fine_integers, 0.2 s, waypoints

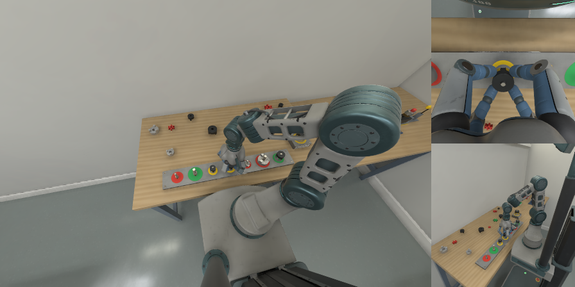R 294 12 51, 0 0 -100, 71 70 0, 37, tips 0 -29 156, 29 0 157, 0 28 157, -28 0 157. Base. Head -12 56. Camera 9 148 685, 54 -12 -83, -21 -98 0
29420,1191,5149,12161,28962,-18,3747,0,-2888,15601,2875,0,15661,0,2758,15652,-2760,0,15697,0,0,0,-2149,9792

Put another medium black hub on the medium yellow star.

29419,1191,5442,11960,29046,-40,4352,0,-3194,15595,3173,0,15649,0,3064,15641,-3059,0,15685,1,1,1,-2119,9762
